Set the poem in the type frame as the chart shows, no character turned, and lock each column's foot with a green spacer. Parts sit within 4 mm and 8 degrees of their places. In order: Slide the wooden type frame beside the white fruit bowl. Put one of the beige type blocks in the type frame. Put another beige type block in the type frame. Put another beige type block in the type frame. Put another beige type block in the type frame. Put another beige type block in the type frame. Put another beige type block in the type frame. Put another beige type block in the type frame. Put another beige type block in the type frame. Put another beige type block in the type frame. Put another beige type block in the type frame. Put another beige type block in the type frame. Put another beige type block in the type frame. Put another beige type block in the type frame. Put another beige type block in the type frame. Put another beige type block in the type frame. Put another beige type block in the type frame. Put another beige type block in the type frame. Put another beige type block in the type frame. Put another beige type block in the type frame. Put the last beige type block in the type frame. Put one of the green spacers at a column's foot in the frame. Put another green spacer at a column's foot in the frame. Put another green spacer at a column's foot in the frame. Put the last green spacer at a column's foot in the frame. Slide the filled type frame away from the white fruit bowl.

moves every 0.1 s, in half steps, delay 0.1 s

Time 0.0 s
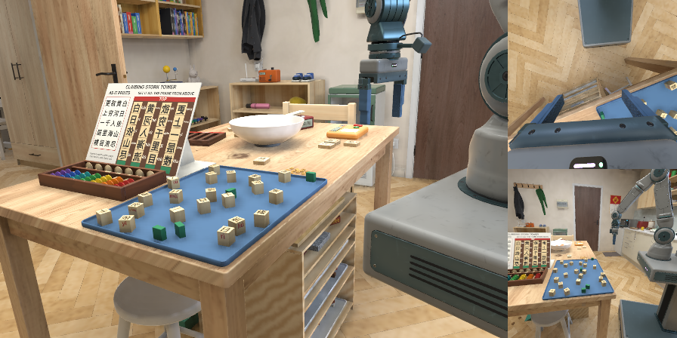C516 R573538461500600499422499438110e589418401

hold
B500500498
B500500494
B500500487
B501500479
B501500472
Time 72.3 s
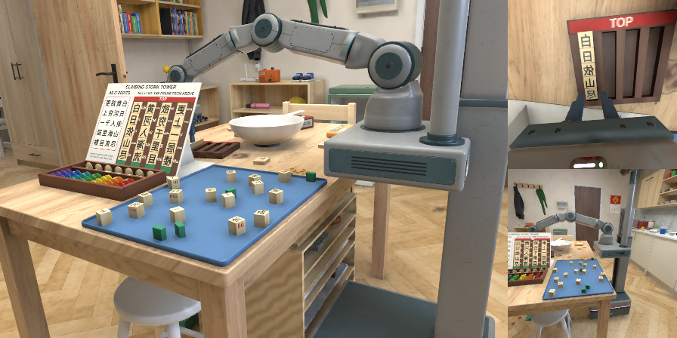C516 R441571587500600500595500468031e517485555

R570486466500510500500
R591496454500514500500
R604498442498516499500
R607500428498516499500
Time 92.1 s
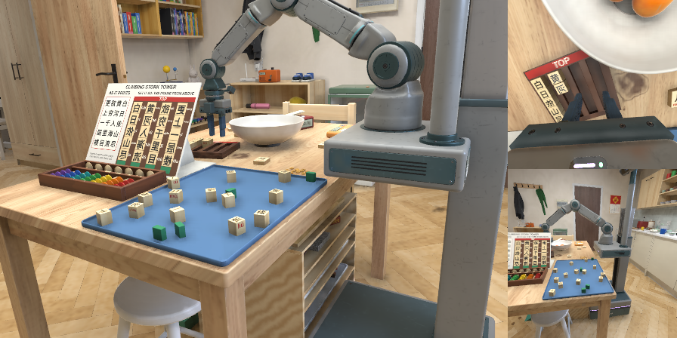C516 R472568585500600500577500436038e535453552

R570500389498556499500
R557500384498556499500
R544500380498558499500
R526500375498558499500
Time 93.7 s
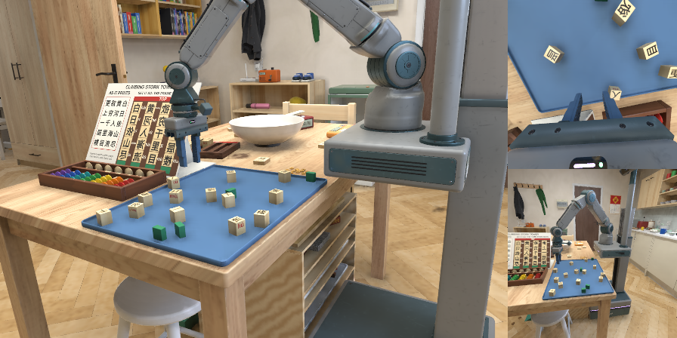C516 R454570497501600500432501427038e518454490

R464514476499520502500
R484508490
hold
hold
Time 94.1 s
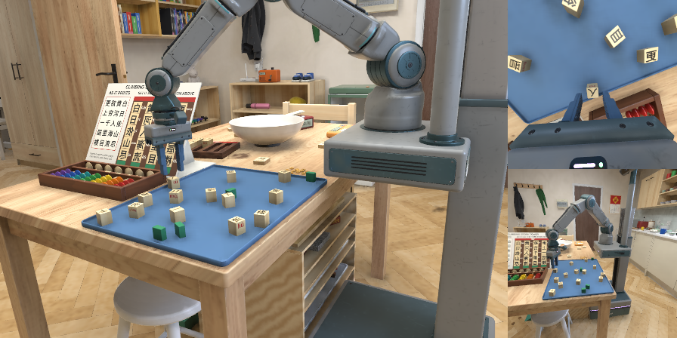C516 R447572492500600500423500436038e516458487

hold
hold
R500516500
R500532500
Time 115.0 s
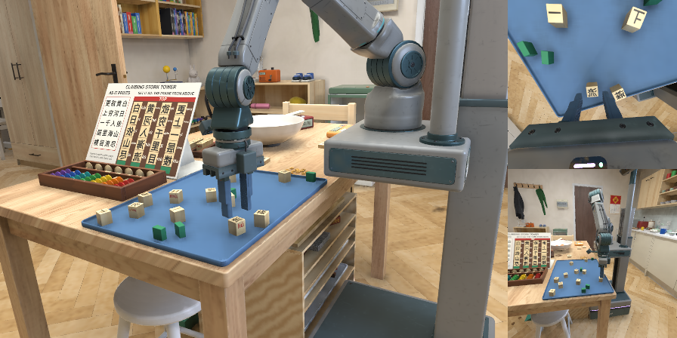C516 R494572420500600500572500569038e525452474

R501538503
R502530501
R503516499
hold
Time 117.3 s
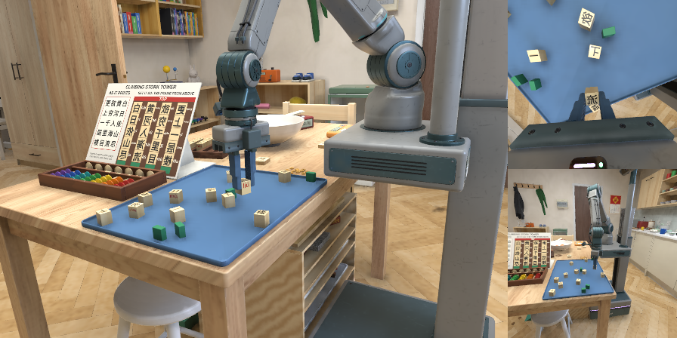C516 R497566442500600499580501559023e531441486

R515500640500524500500
R513500641502524501500
R507500639503524499500
R503500639501524498500
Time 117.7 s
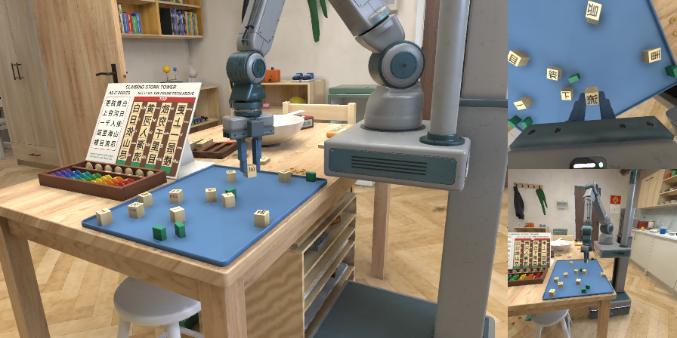C516 R500566470500600500589500545023e536434501

R500500640500524500500e524488564
R496498641500524500500
R491500637502524501500
R486500639502524501500
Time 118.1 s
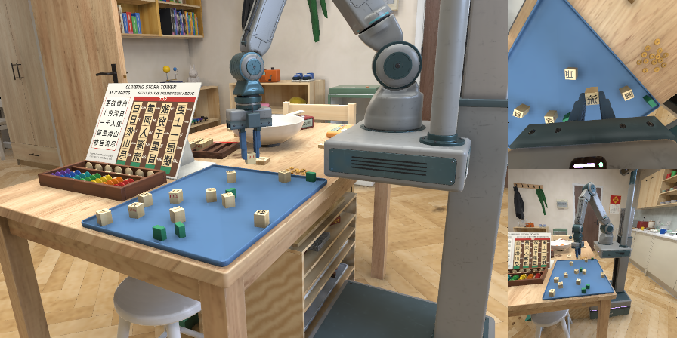C516 R499566499500600499596500528023e541431515

R480500637500524500500
R472500637500524500500
R464500636502524501500
R456500633503524499500
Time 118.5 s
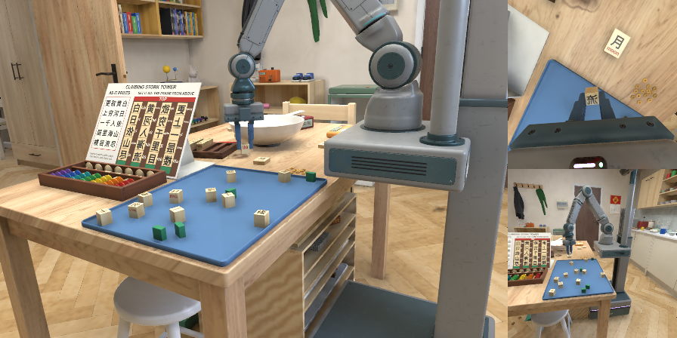C516 R493566531500600500600500509023e543435533

R449500628501524498500
R440500625500524500500
R430500617501524503500
R419500611502522501500
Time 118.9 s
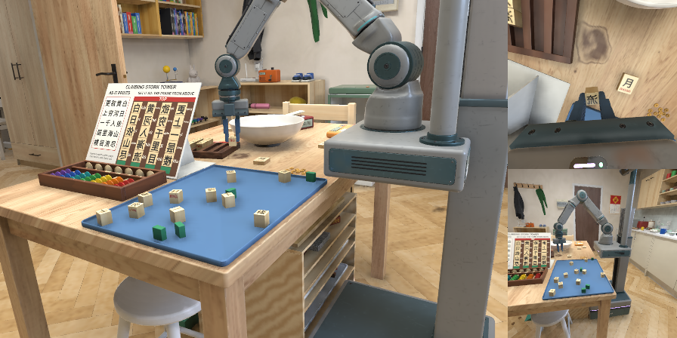C516 R480566557500600499600500492023e540443546

R409502603502524501500
R402504594502524501500
R403506580502522501500
R411510563502518501500
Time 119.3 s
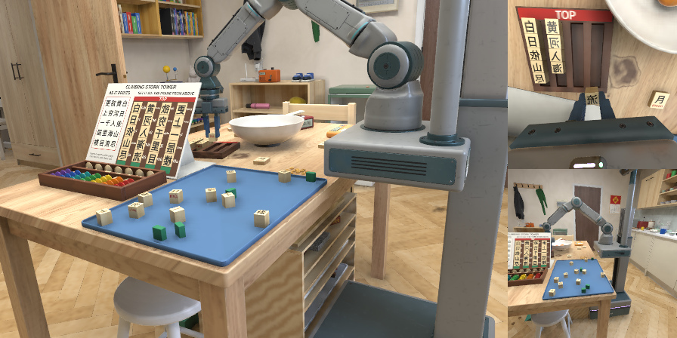C516 R463566575501600500597499477023e533455552

R431514543501514503500
R451514525501510503500
R473508509
R490502503
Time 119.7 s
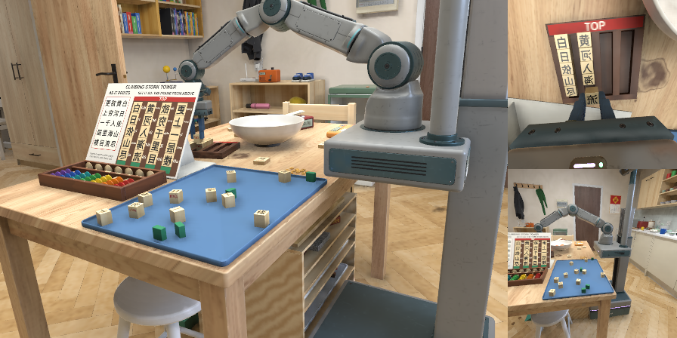C516 R450569583500600500595500468023e524470555

R500498500500500500500
hold
hold
R501514498500502500500
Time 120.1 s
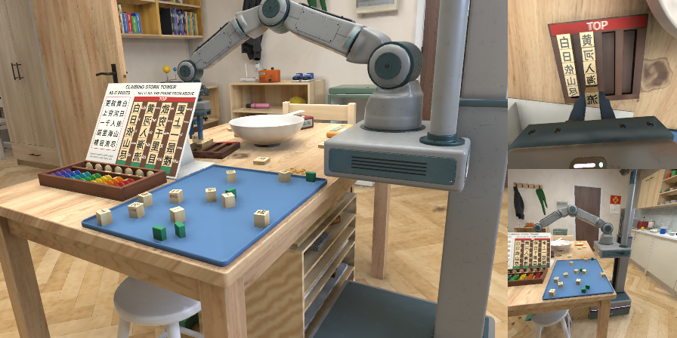C516 R450569583500600500595500468023e523471555

R501524498
R500530500500502500500
R501526503
R501522503
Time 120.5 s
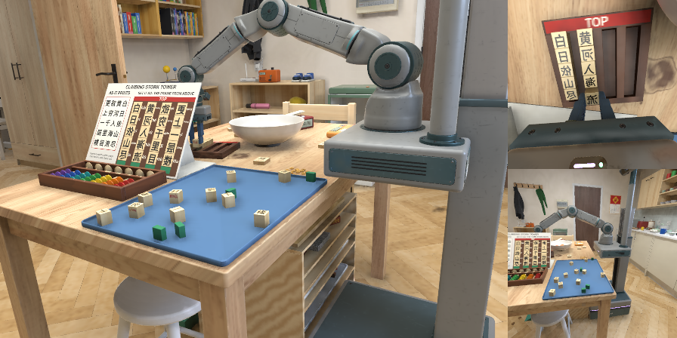C516 R450574583500600500594500467023e522474556

R501520503
R501516503
R503516503
hold
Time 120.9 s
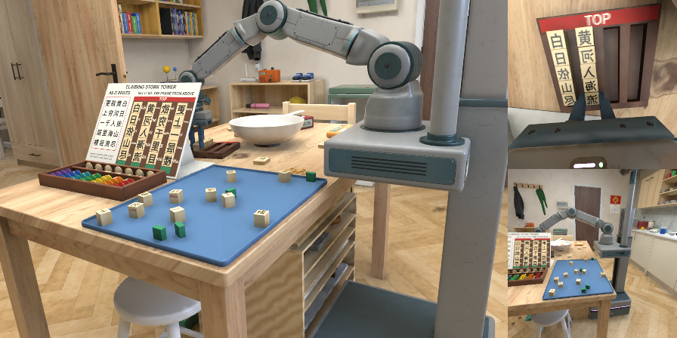C516 R450578584500600500594500467023e522476556

R502504501
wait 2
R503502499500500500510
R503502499500500500508
hold
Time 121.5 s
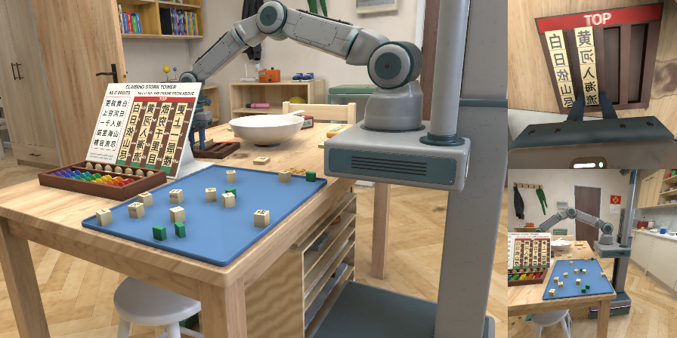C516 R450578584500600500594500467031e522476556

hold
R499488502
R500466500
R508450496500502500500
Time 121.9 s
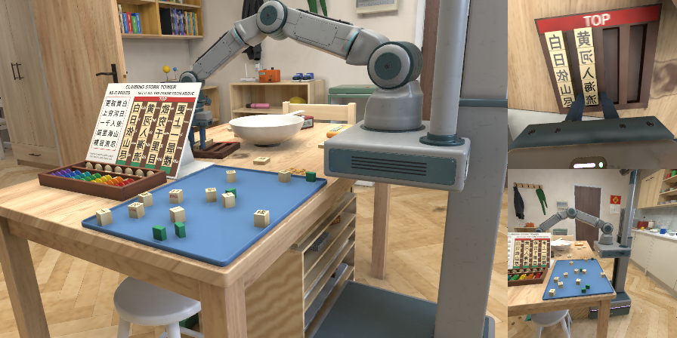C516 R450575584500600500594500467031e522474556

R523452489500506500500
R548470479500512500507
R569486468500516500500
R586496450498520499500e538420471
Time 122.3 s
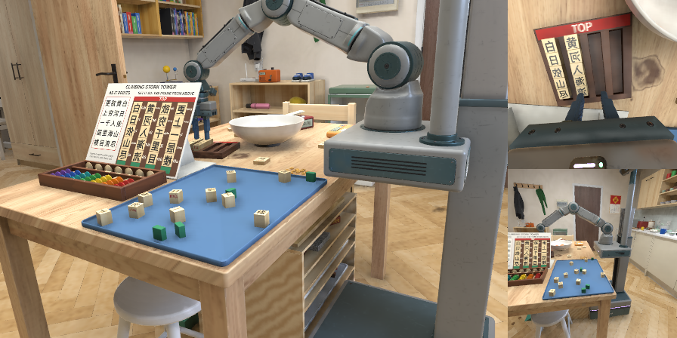C516 R457569581500600500592500461031e526466555

R595498432498526499500e538418460
R595498415500528500500
R588500404500528500500
R574500395498528499500
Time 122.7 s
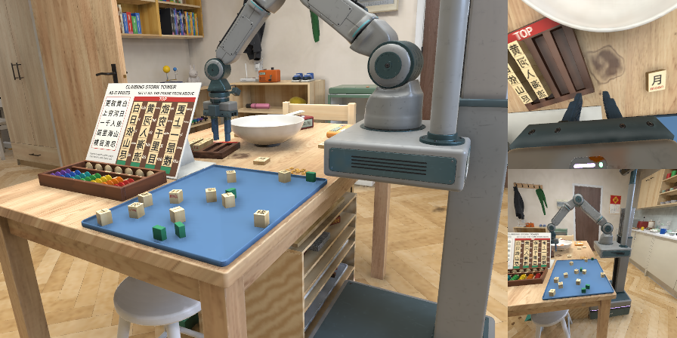C516 R476568566499600501583501445038e534449547

R561500386499528497500
R546500378499528497500
R529500372498526499500
R517500372498526499500
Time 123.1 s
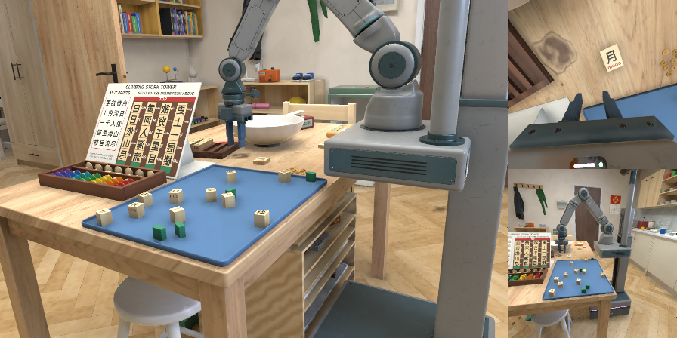C516 R488568542500600500570500429038e538438533

R507500370498528499500
R496500369500528500500
R488500370500528500500
R481500372498528499500
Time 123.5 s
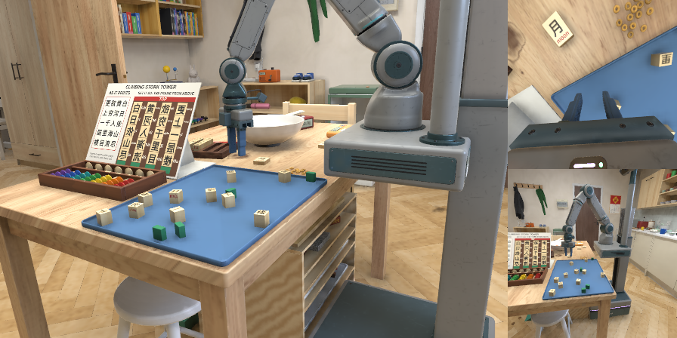C516 R489568512500600501553501415038e536435512

R474500372498528499500
R469502374498528499500
R465504374500528500500
R462506382500526500500
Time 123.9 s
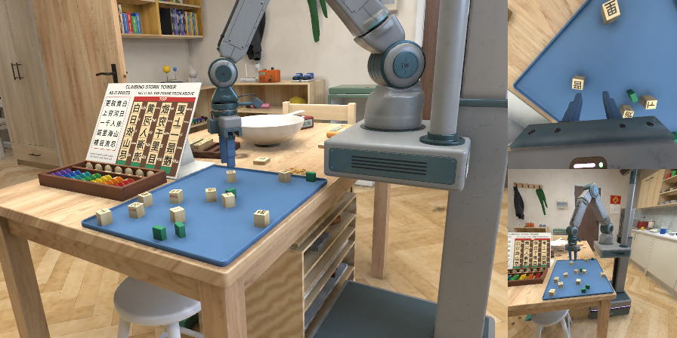C516 R484569489500600500537500407038e533437499

R464510393499522502500
R469514416497520501500
R477516441498514499500
R485512465500508500500
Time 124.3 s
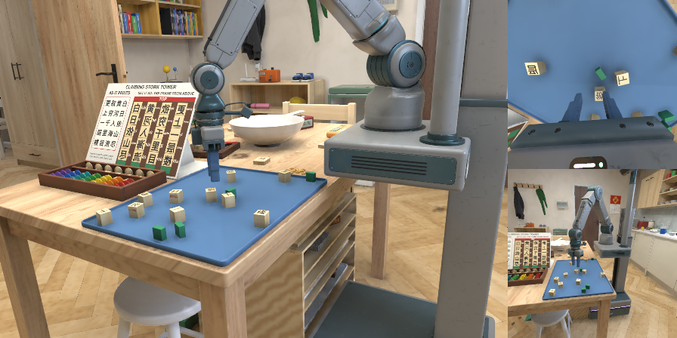C516 R477571469500600500521500402038e530442485

R495506485
hold
hold
R500500500
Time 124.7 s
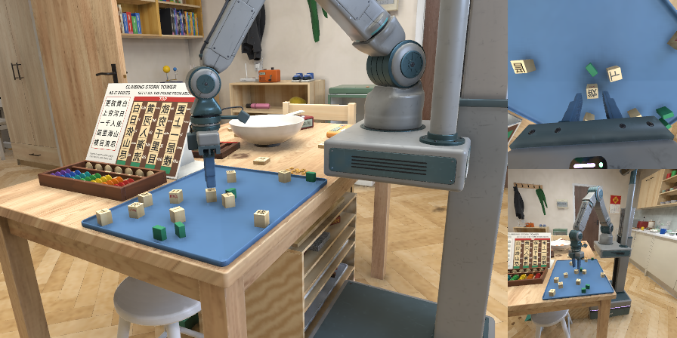C516 R476572466500600500519500402038e528445481

hold
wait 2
R500516500
R498532499500502500500
R498538499
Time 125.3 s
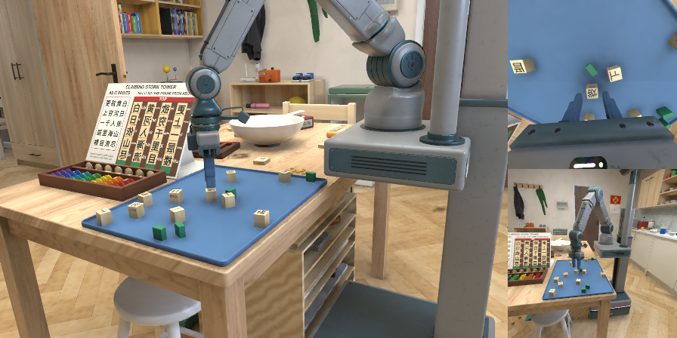C516 R476574465500600500519500402038e527447481

R500530500
R502516501
hold
hold
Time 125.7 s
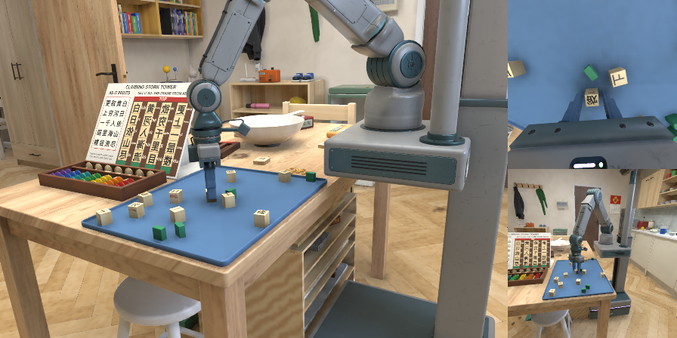C516 R476580465500600500518500402038e525449480

hold
R500500500
hold
hold
R500500500500500500478
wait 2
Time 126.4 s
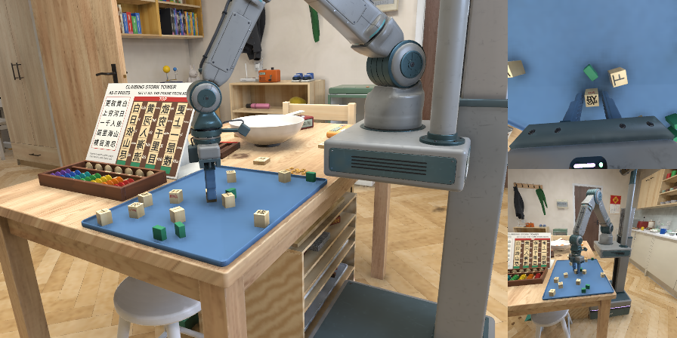C516 R476580465500600500518500402024e524449480

hold
R500488500
R500466500500500500490
R503450503
R508448507500504500500
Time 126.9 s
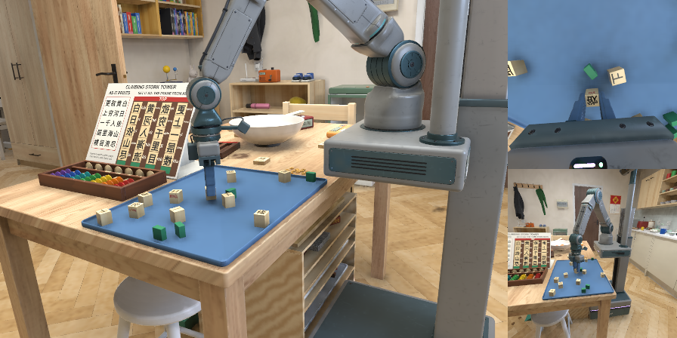C516 R476577465500600500518500402023e526447481

R517454519500510500500
R528462534498518499500
R539476557498530499500
R550490580500540500500
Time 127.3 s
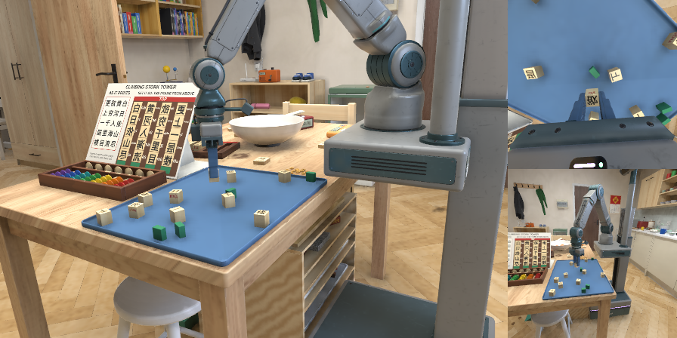C516 R479567469500600500511500401023e533440484

R551498599500546500500e528472529
R548498613501550498500
R539500622501554498500
R529500625500554500500
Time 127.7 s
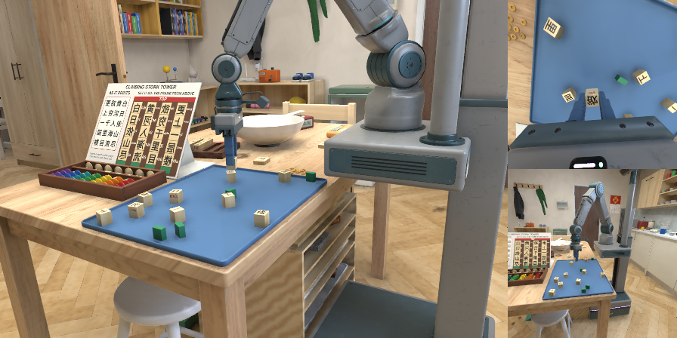C516 R489566488500600500479500402023e538434491

R518500628500554500500
R506500630500554500500
R497500631501554498500
R489500630501554498500
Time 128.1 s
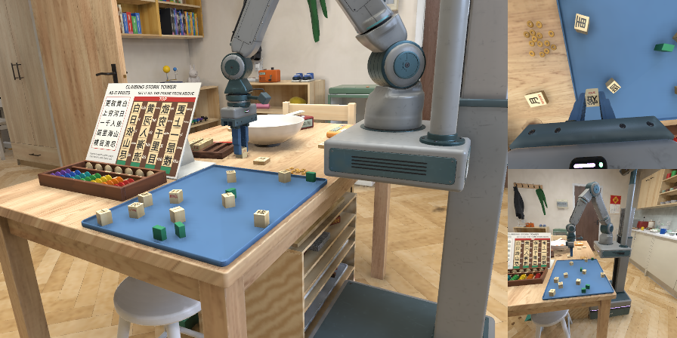C516 R493566515500600499443499418023e538433502

R482500627502554501500
R476500625502552501500
R470500625502552501500
R463500625500554500500
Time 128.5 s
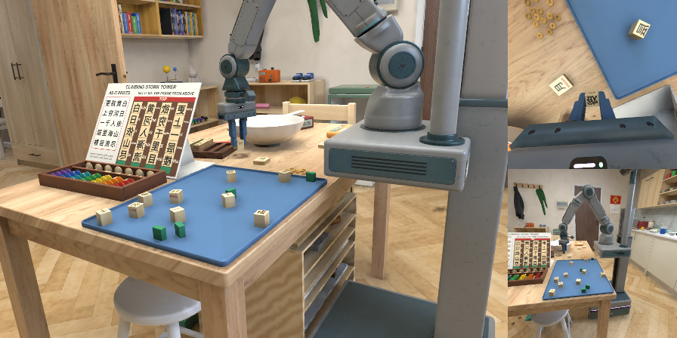C516 R488566545500600500414500450023e531439515

R458500623500554500500
R455500620501554503500
R453500619501554503500
R449502618502554501500
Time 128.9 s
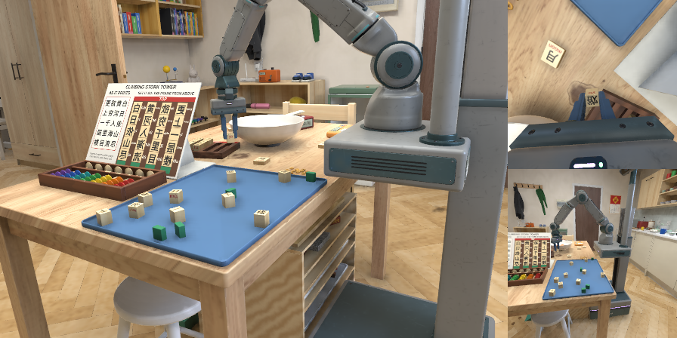C516 R480566567501600500402500482023e525447522

R449506611500550500500
R452510597499546502500
R461512579501538503500
R469514555502526501500
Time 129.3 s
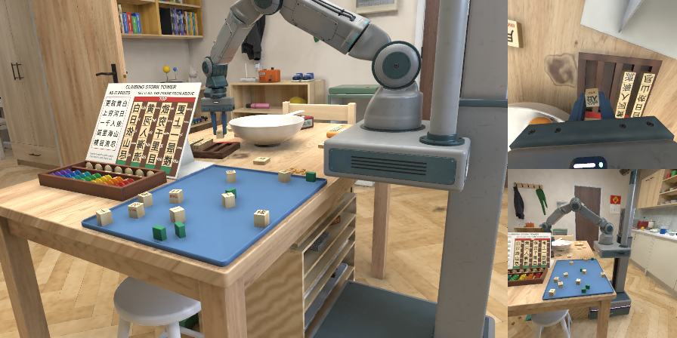C516 R468567592500600499403501523023e516465536

R481512534502516501500
hold
hold
hold
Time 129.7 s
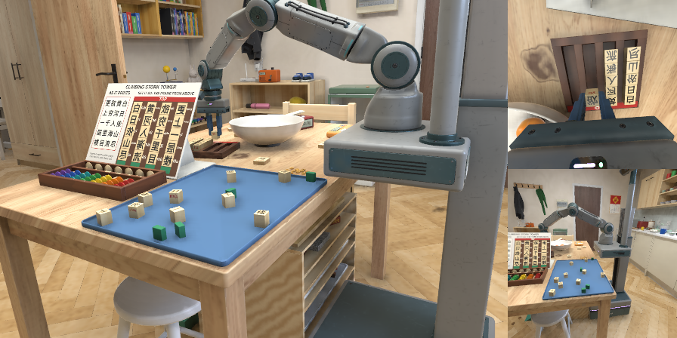C516 R465569598500600500405500532023e515469539

hold
hold
R498512499
R498526499
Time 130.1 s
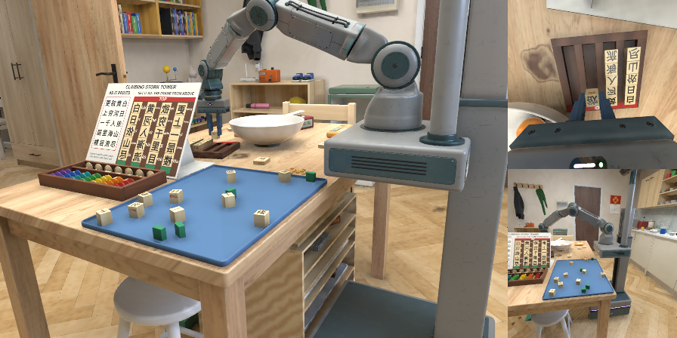C516 R465569598500600500405500532023e515469538

R500532500
R502528501
R503522503
R501520503
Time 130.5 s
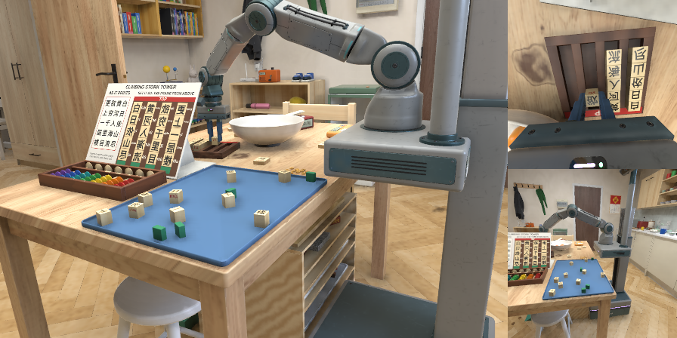C516 R465575598500600500405500532023e514472539

R501516503
R501510503
hold
R500502500
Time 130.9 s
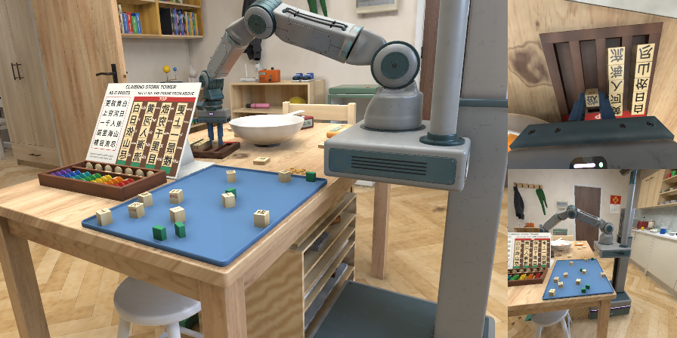C516 R465578598500600500405500532023e513474540

R500502500
hold
hold
R500502500500500500510
R500502500500500500508
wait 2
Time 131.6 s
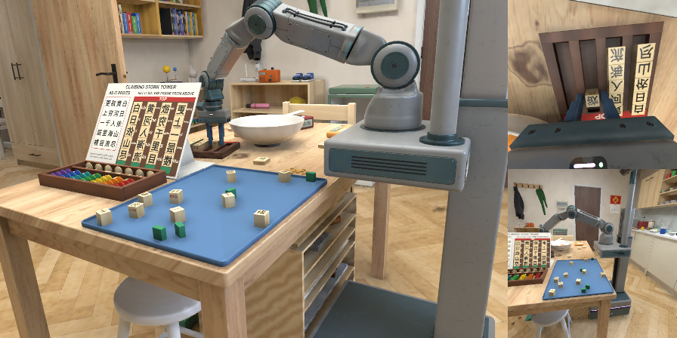C516 R465578598500600500405500532032e513475540

R500486500
R500464500
R507452492
R518454479
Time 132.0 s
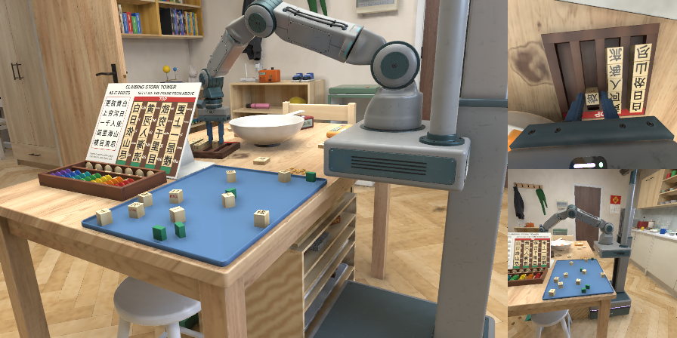C516 R465575598500600500405500532031e514473540

R534468459500502500507e512446460
R553484436
R566496413
R573498399
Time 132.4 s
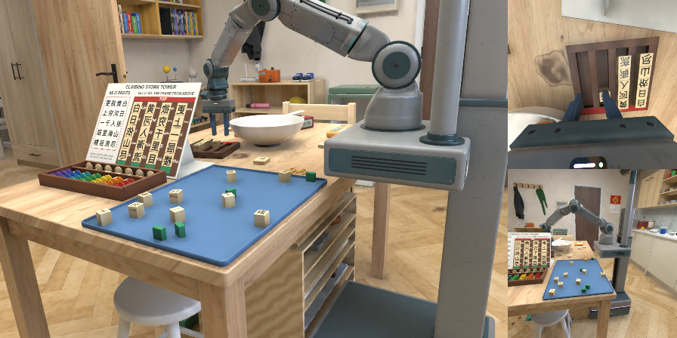C516 R474568588500600500406500533038e519457529

R575500387
R573500382498502499500
R566500377
R558500374
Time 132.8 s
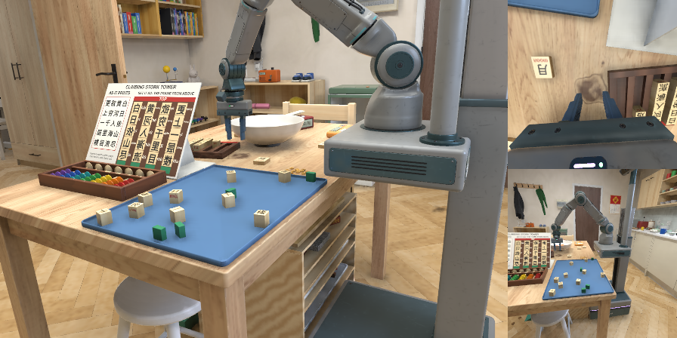C516 R488568568500600500406500533038e525446520

R550500369501502498500
R539500368
R528500365498502499500
R516500363498502499500
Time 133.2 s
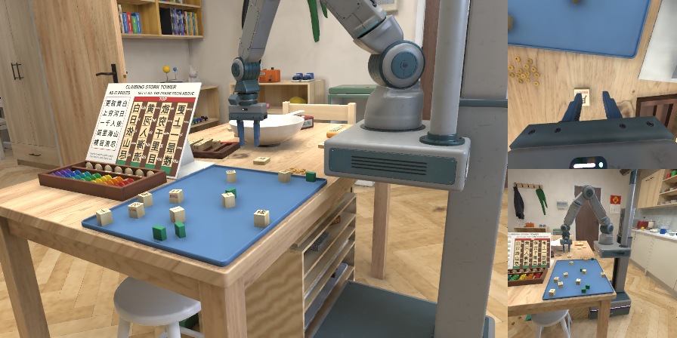C516 R499568537500600501406500535038e535435502

R500500364
R486500363
R468500365500502500500
R454500368
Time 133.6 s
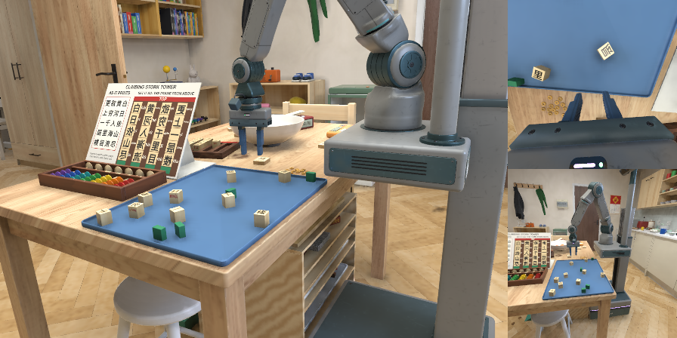C516 R499568509500600500407500536038e539435484

R439500376
R428500382497502501500e496536424
R419500390
R410500397
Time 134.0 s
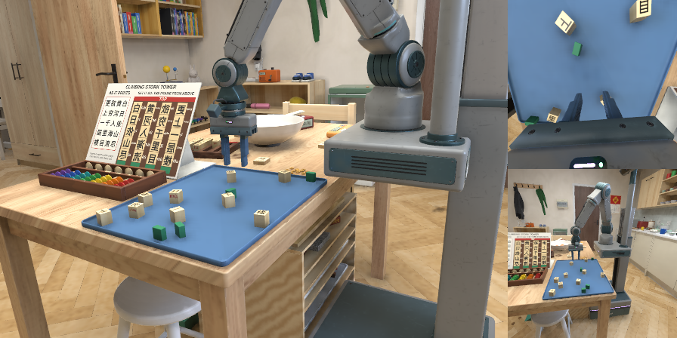C516 R488568486500600501407500537038e539440471

R401500404
R394500411
R390502416500502500500
R386502420
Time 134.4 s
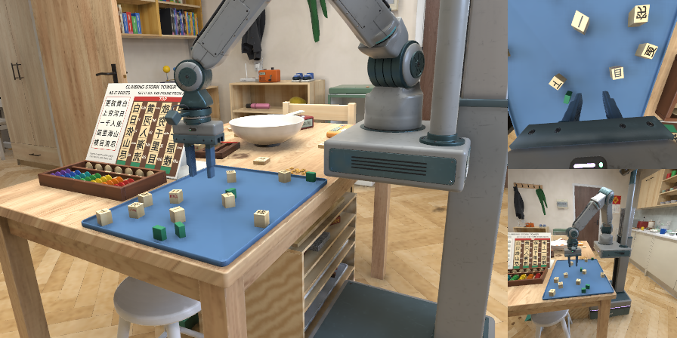C516 R465568463501600500407500537038e531456458

R389506430499502502500
R398510442
R416516457
R436518471
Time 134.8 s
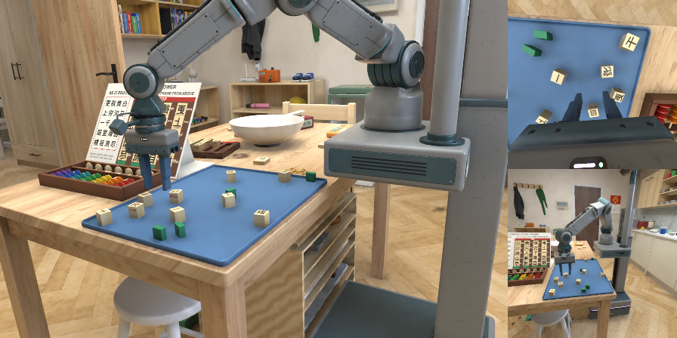C516 R446570450501600501408500538038e523470456

R461514484497502501500
R482506496
hold
hold
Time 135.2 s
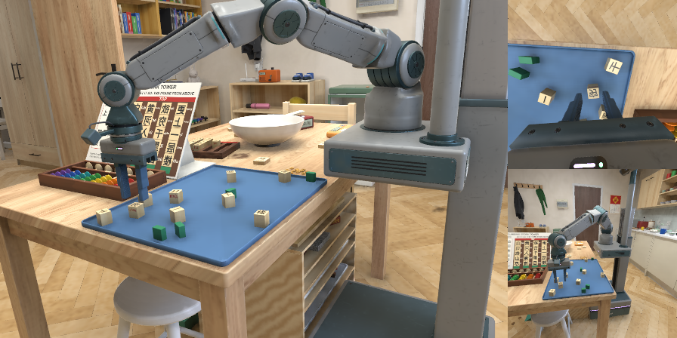C516 R437572445501600500408501539038e517480457

hold
hold
R501516503
R501532503500498500500
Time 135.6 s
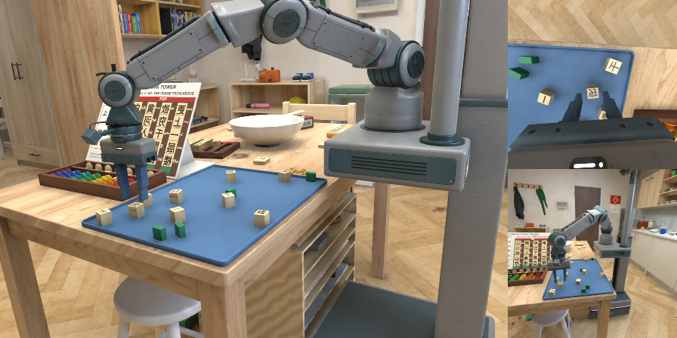C516 R437572446500600500408500539038e517480457

R501538503
R499530502
R499516502
R500506500
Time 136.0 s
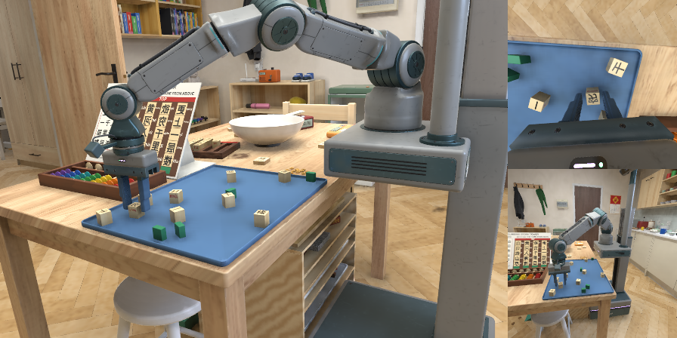C516 R437579446500600500408500538038e516484457

hold
hold
hold
R499500502500500500478
hold
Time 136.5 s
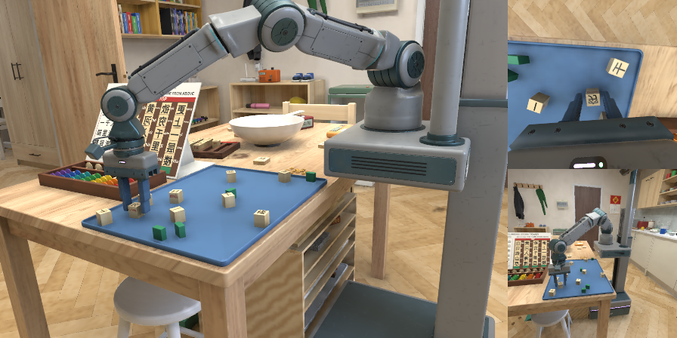C516 R437580446500600500408500538038e515484457

hold
hold
R500496500
R500478500
R502458501500500500490
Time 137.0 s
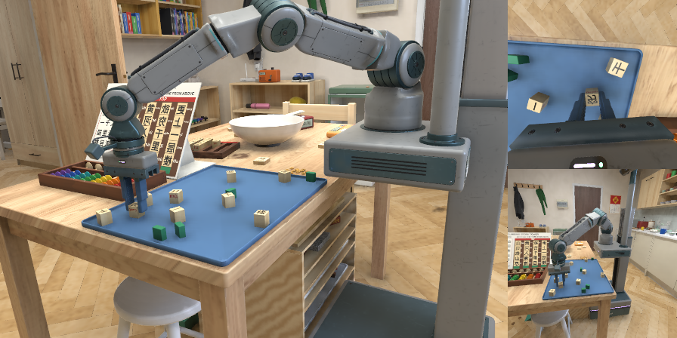C516 R437579446500600500408500538023e515484457

R507448505
R514448509
R529456521e528448493
R545466533
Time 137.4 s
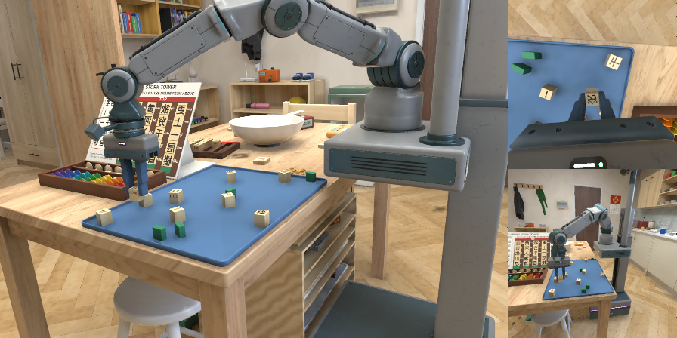C516 R439568448500600500408500538023e519474457

R567482550
R583494564
R595498577500498500500
R600498583
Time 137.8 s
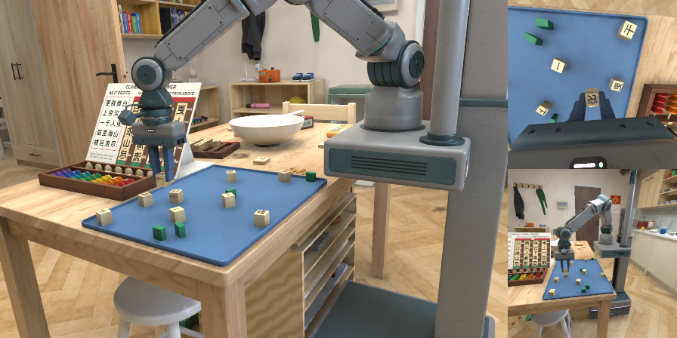C516 R456566461500600499407500538023e528458459

R600498587501498498500
R597500590
R593500595
R588500598503498499500
